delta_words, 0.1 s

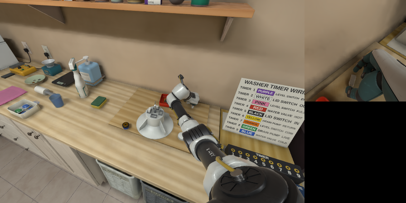R 251 595 715, -4 87 50, 100 0 7, 22, tips 15 21 124, 15 73 125, 6 43 74, -10 41 66, -21 39 59. Base. Head -35 40. Camera 1537, 0 65 76, 100 0 0

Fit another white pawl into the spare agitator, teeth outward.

R down 7 tipaway 0 close 2t500502500i500497500m500500500r500500499l500500500 B500500500
